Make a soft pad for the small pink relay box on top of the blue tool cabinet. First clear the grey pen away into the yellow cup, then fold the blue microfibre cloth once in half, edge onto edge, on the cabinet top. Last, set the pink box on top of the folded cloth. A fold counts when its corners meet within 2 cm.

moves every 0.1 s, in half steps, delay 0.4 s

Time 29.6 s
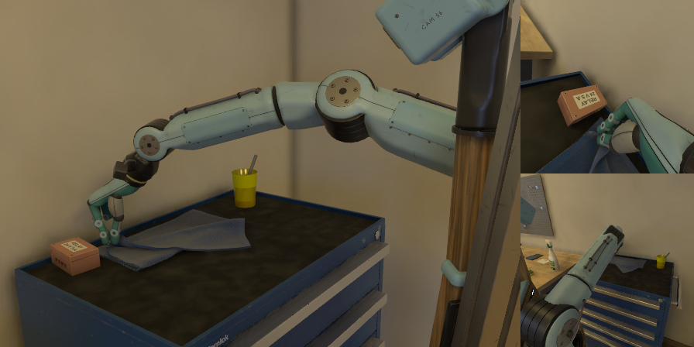C515 R421599507500600500403500523000t516537626i525550626m505549624r490543556l478542551e540528480

hold
hold
hold
hold
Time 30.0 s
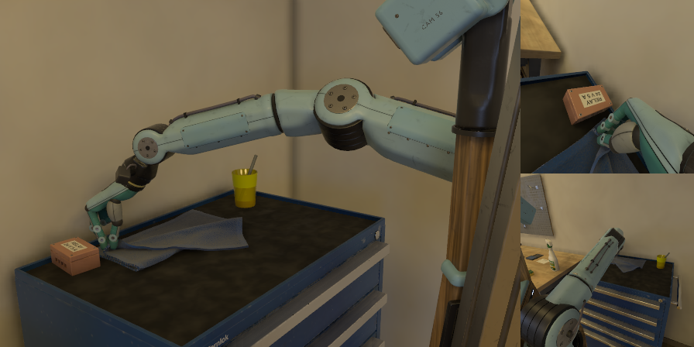C515 R421601506500600500401500517000t516537626i525550626m505549624r490543556l478542551e539532481

hold
R501496496
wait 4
Rt502529487i496490495m500493495r500499502l500499501
Rt500508495i499505499m501507499r500498506l501498506
Rt499492498i500514500m501516501l501498505
Rt498488499i500515500m500517501l500499503
Rt498486500i499513499m500515501r500500502l500500502
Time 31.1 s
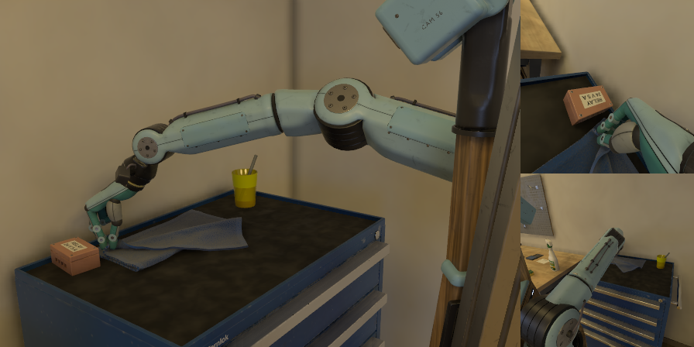C515 R421600506500600500401500517000t516537626i525550626m505549624r490543556l478542551e539531481

Rt499493501i499505500m500505501r500500502
R503496499t500499501m500500501
Ri500499500m500498500r500500502l501500502
Rr500500502
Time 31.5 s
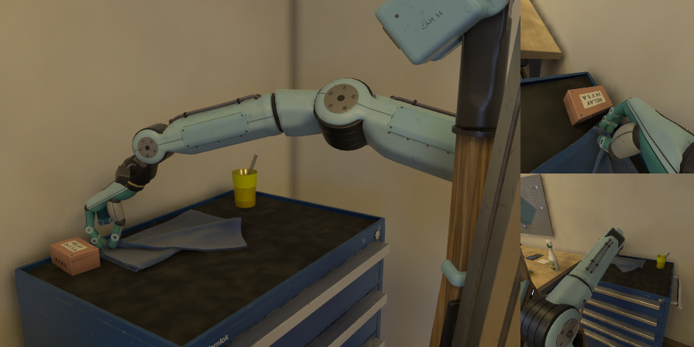C515 R421600506500600500401500517015t515533624i524562626m506562625r490541562l478539556e539531481

Ri500499500
Rt500500499r500500502l500500501
hold
hold
R498494499504510512500t500498500i500502500m500502500
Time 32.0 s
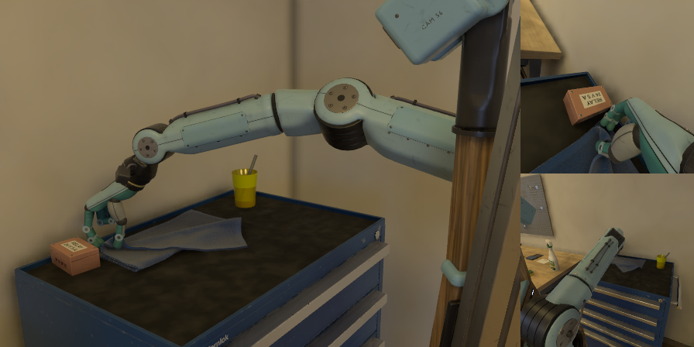C515 R421600506500600500401500517025t515527625i523567625m506567625r490541564l479539558e539531481

R495492502506518524500t500495500i500505500m500505500
R492490505509524531500t500492500i500509500m500508500
R489492507509524533500t500493500
R486492503509524531500
R488492504509522527500
R489494500509520523500
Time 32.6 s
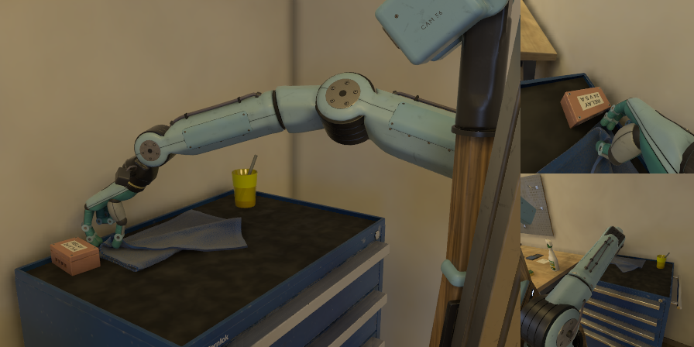C515 R420600506494600502403494522028t515525624i523568625m506569625r490541566l478539559e541528481

R493492502509518521500
R495492502509516521500
R492482505510514519500e447512369
R487480506508510514500e464518416
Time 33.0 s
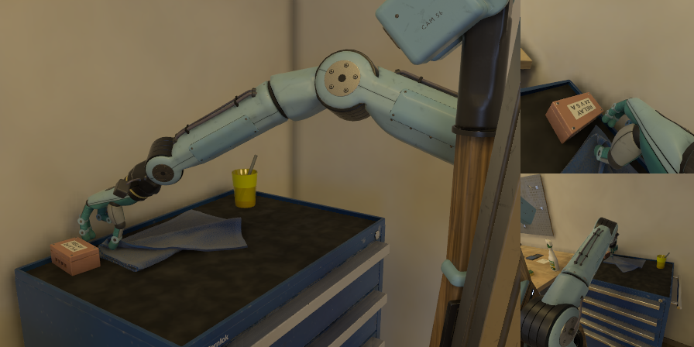C515 R416599508477597509409475534042t515519624i523576625m506575625r490541566l478539559e538517472

R481478504e482516468
R481480506e499510508
R481478506502502501500e504506523
R483468504
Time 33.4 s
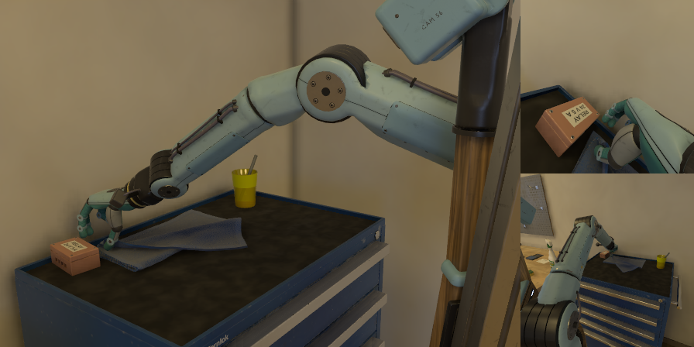C515 R415598509466593516417463541042t515518624i523576625m506575625r490541566l478539559e529515450

R487456501
R495446502499502497500
R508442501497504497500
R535448509494508493500
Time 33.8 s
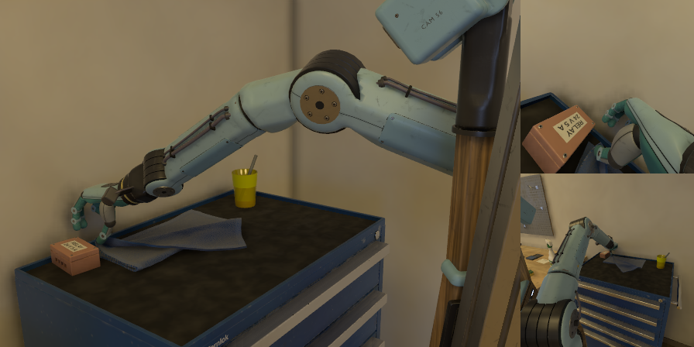C515 R411595510464591519419459543042t515518624i523576625m506575625r490541566l478539559e528517448

R563458513493510491500
R591476520493512491500
R609492522492512488500
R617502523492514488500
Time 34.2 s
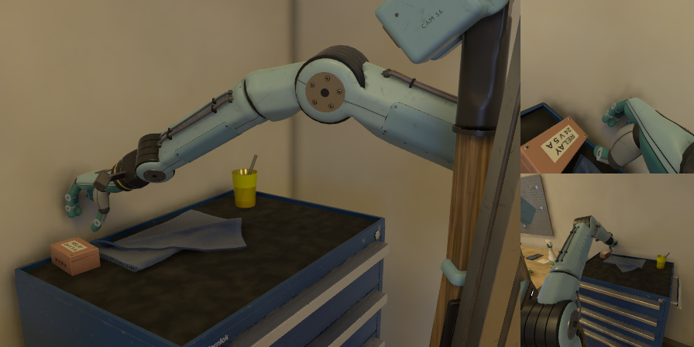C515 R409587510465592519419460544042t515518624i523576625m506575625r490541566l478539559e530514452

R620504526490514488500
R620506526490514488500
R620506526490514488500
R619506526492514486500
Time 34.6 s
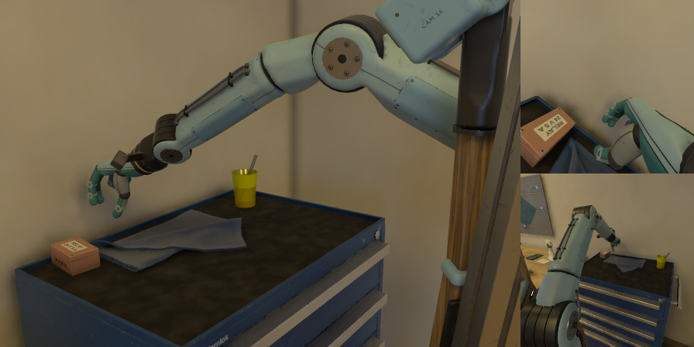C515 R423582513471594517421467551042t515518624i523576625m506575625r490541566l478539559e537502452

R619504526492514486500
R620506526490514488500
R620506526490514488500
R617506525490514488500
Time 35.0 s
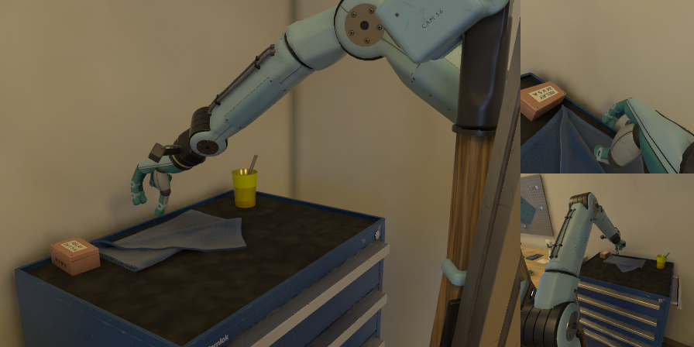C515 R444584518479597513423475559042t515518624i523576625m506575625r490541566l478539559e546491452

R611506523492514488500
R598504522493512489500e553472524
R585504517493510491500e546478524
R567502515495508492500e539484521
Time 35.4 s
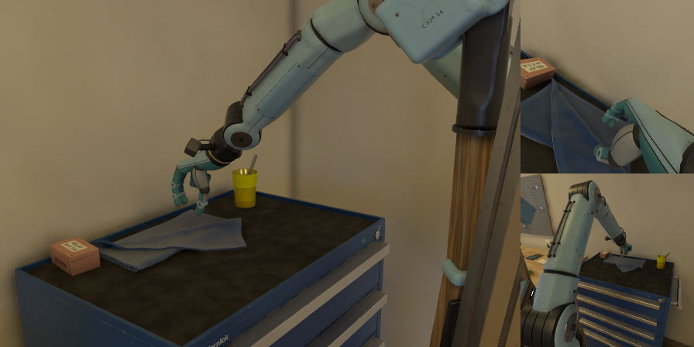C515 R465586523487599509427484567042t515518624i523576625m506575625r490541566l478539559e555483454

R550500510496506494500
R530500505
hold
hold
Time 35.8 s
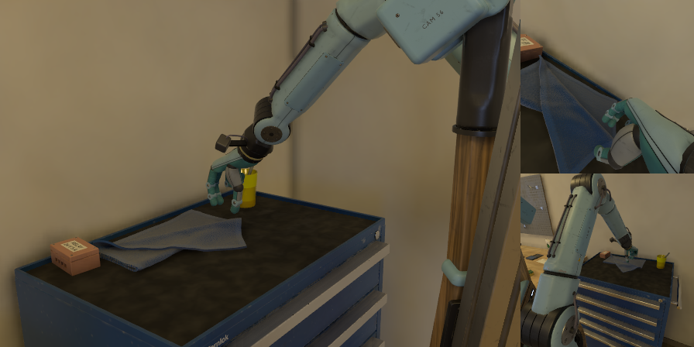C515 R483587527494600506432492573042t515518624i523576625m506575625r490541566l478539559e564477458

hold
R500504489500496500500
R499510480500490500500
R498520467500482500500
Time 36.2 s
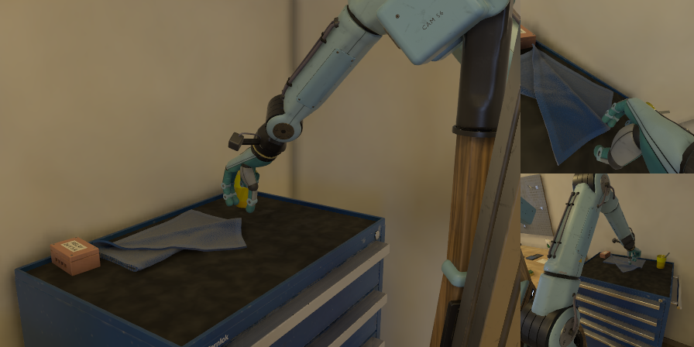C515 R490587528497600504434495575042t515518624i523576625m506575625r490541566l478539559e567476459

R499528459500478500500
R498538450500472500500
R495544445498470499500
R497550452498476499500
R497550463
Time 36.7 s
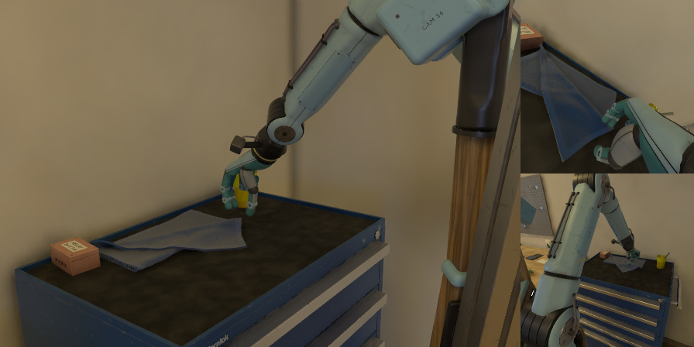C515 R489589526497600504430495571042t515518624i523576625m506575625r490541566l478539559e567476460

R500542478
R500530489
hold
R501506498
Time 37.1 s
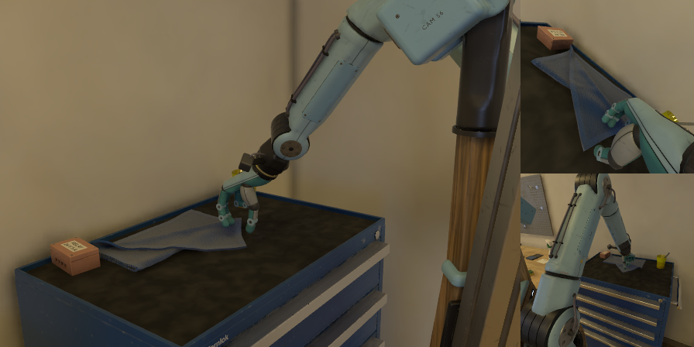C515 R489595518497600503420496560042t515518624i523576625m506575625r490541566l478539559e566477461

hold
hold
hold
hold
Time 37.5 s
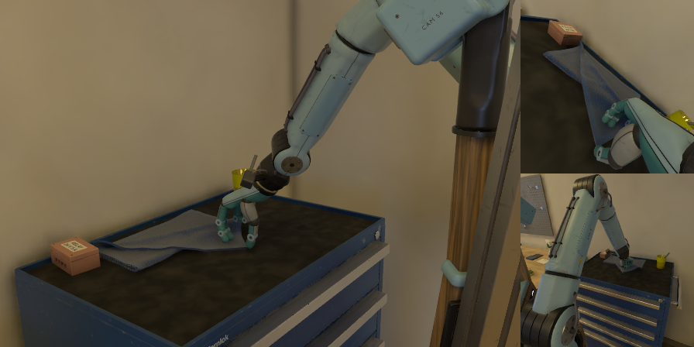C515 R488603514497600502418496557042t515518624i523576625m506575625r490541566l478539559e561480459

R503500499
hold
hold
R501500498m500501501
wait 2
R500500500t500504500i500496500m500497500
R497502501t500505500i500495500m500495500
R497502503i500495500m500495500
R497504503t500504500i500495500m500495500
R497504503i500495500m500495500
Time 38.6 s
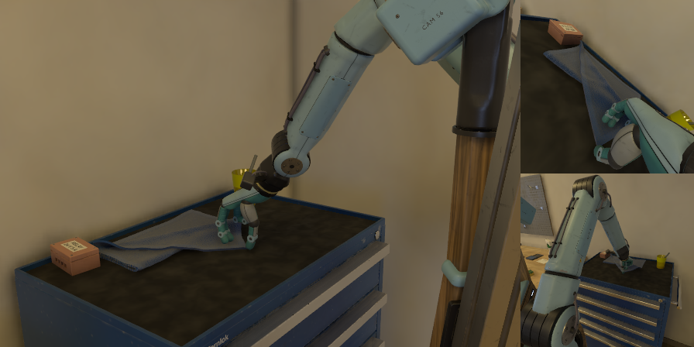C515 R488603514497600502418496557042t515518624i523576625m506575625r490541566l478539559e560480458

R495504502500500500500t500504500i500495500m500495500
R495504502t500504500i500495500m500495500
R495504502t500505500i500495500m500495500
R495504502t500505500i500495500m500495500
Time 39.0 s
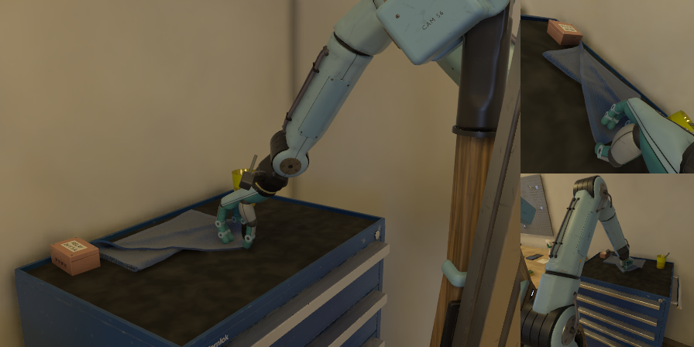C515 R487603515497600502418496557032t515523624i523570625m506570625r490541566l478539559e560481459

R495504502t500505500i500494500m500495500
R495504502t500505500i500494500m500495500
R494504504t500505500i500494500m500496500
R494504504t500506500i500494500m500496501
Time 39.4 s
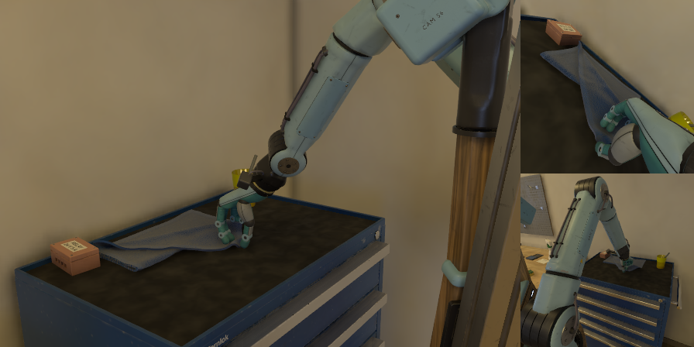C515 R486603516497600502418496557024t515525624i523564626m506564625r490541566l478539559e560481460

R495504502t500506500i500494500m500496501
R495504502t500506500i500494500m500496501
R495504502t500507499i500494499m500495500
Rt500508499i500495499m500495500
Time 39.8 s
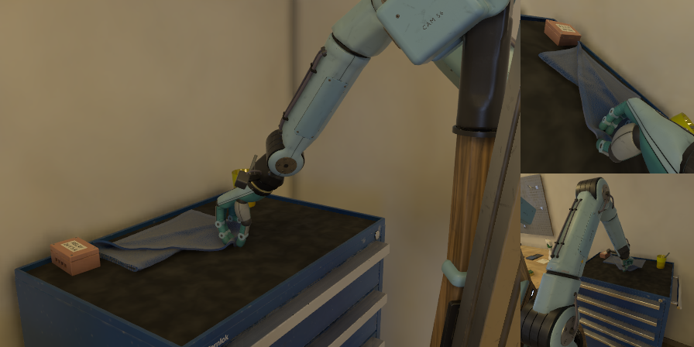C515 R485603516496600502418496557014t515530625i524558626m506558625r490541566l478539559e560482461

Rt500505499i500496499m500495500
Rt502519494i498492497m499494496r500500499l500500499
Rt503532488i495487494m499488493r500500497l501500497
Rt505541481i493482492m498484490
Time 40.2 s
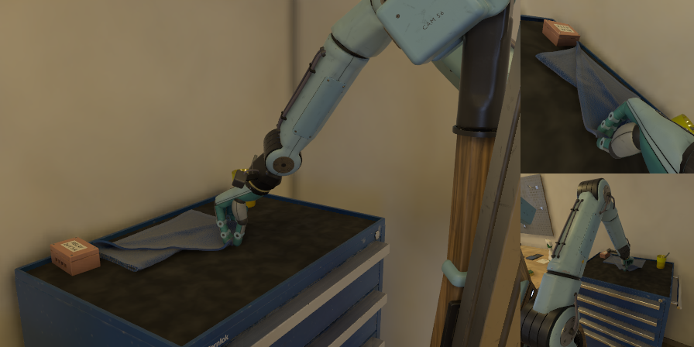C515 R484603517497600502418496557004t515532626i524551626m506552626r490541566l478539559e560482462

Rr500500497
Ri496481491r500500497l501500498
R501498498i494483492l501500498
R496490499500504500500r500500497l500500498
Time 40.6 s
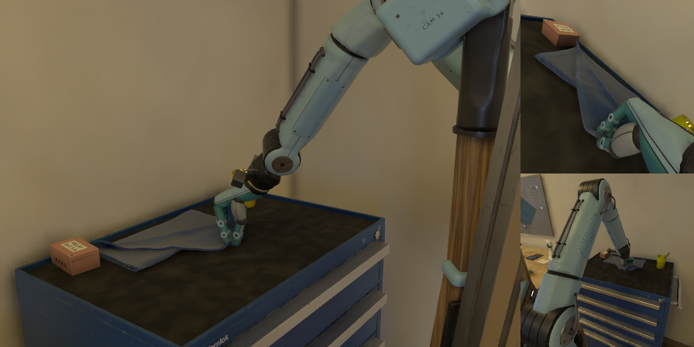C515 R484603517497600502418496557002t514533626i524549625m504550625r490541565l478539558e560483462

R494478500500508500500l500500498
R486456503501514503500r500501497l500500498
R479434509501520503500l500501498
R468418522503526503500r500501497l500501498
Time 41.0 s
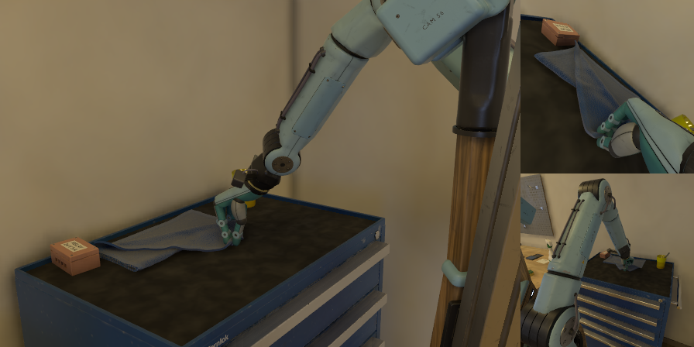C515 R484603518497600502418496557001t515534626i524549625m506550625r490540562l479539556e560483463

R458414538504532501500
R447418555504534501500r500501498l500501499
R441430570502536501500
R439448582502536501500r500501499l500501499
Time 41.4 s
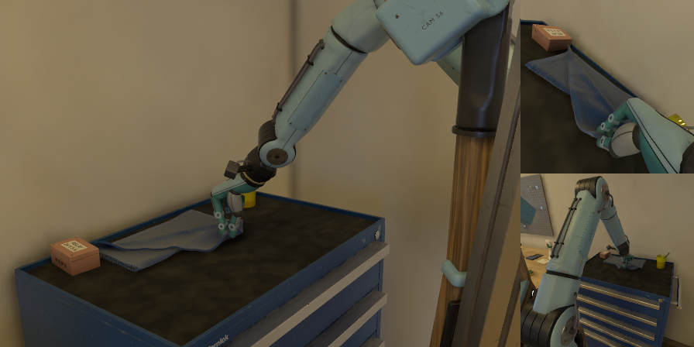C515 R482597519496600503423495563001t515534626i524548625m506551626r490541558l479540553e561481459

R437466587504536501500r500501499
R437486594504534501500
R439504594504534501500
R446528593503536503500
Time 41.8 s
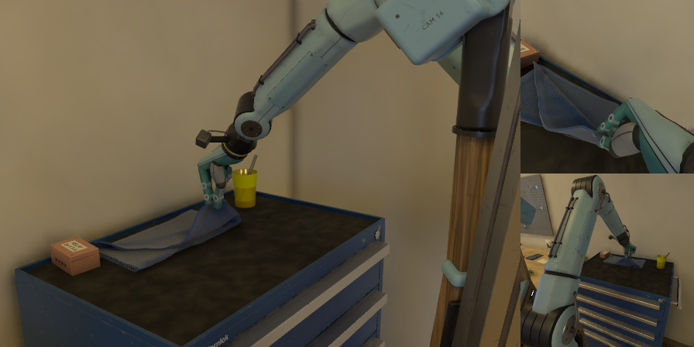C515 R473584527496600505437494577001t515534626i524548625m506551626r490542556l478541551e559481458

R454548587503536503500
R466562573504532501500
R479568556504528501500
R490560537504522501500
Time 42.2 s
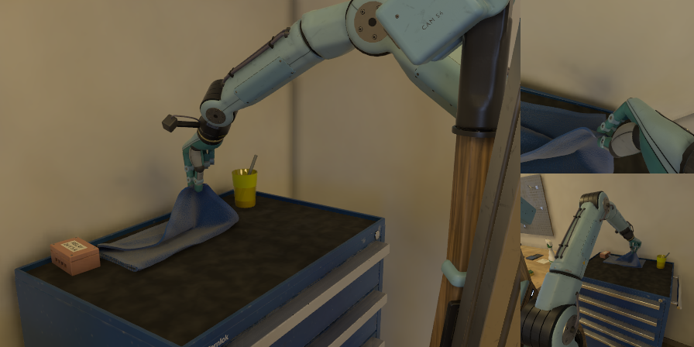C515 R462580544497600507455493589001t514534625i524548625m506551626r490543556l478542550e549494463

R496548522504518501500
R498528510
hold
R502500501
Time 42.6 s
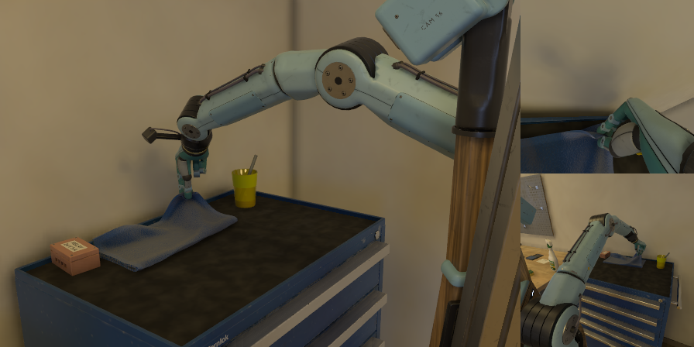C515 R455590558498600509473491596001t514534625i524548625m507551626r490543556l478542550e539515470

hold
hold
hold
hold
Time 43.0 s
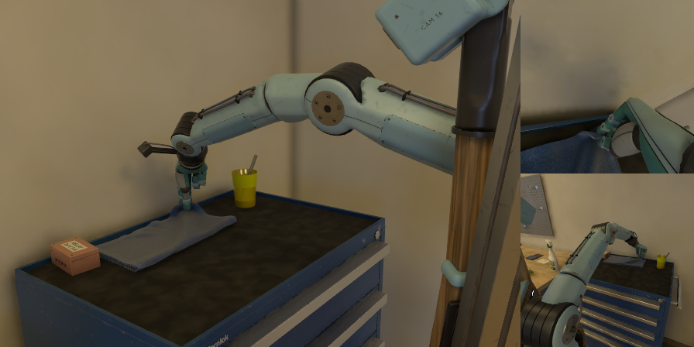C515 R454597561498599510481490598001t513534625i524548625m507551626r490543556l478542550e536523471

R503496499
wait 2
R507502503
R510510508
R512516513
R510516512
R508510507
R504502501
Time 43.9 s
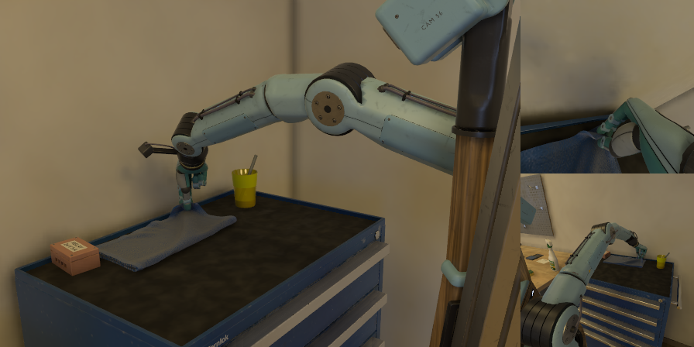C515 R455597561498599510481490598001t513534625i524548625m507551626r490543556l478542550e536523471

hold
hold
hold
Rt506538483i494485493m498484490l500500501
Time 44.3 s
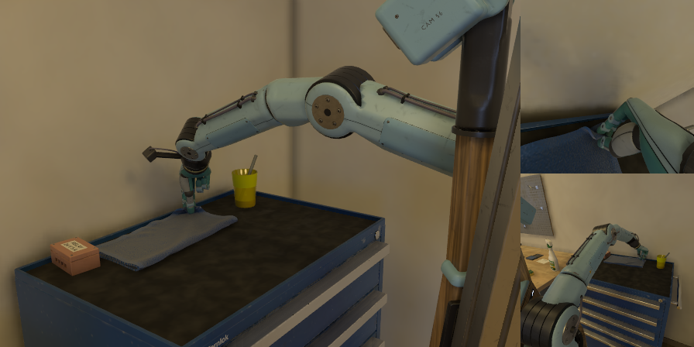C515 R456600563498599510481490598001t513534625i524548625m507551626r490543556l478542550e536525473

Rt504525490i498498499m499494494r500500503l501499503
Rt502503497i500511500m500509498r500499504l501498507
Rt501491499i500518501m500516499r500499506l501498507
Rt502488500i500518500m500517501r500499504l500499505
Rt501487501i499515499m500512501l500499502
Rt500495500i499506499m500504500r500500502l500500502
Rt500499500
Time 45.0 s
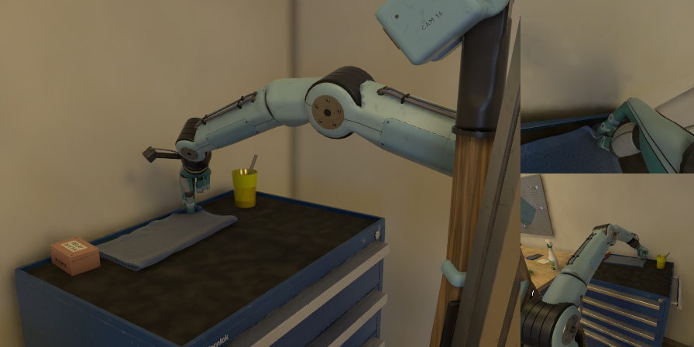C515 R456600563498599510481490598003t514535625i524552626m506554625r490542558l479540554e536525473

Rt500501500m500499500r500500502
hold
Rr500499502
hold
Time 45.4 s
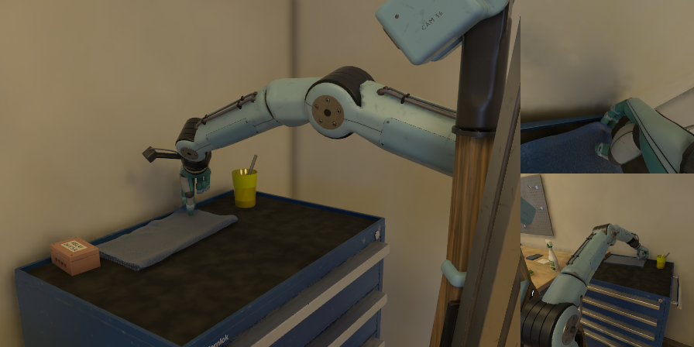C515 R456600563498599510481490598032t515523624i523570625m506571625r490541563l478539559e536525473

hold
R503484497t500499500i500501500m500501500
R504470495
R512454485
R519450473e516438480
R523456468
R522466470
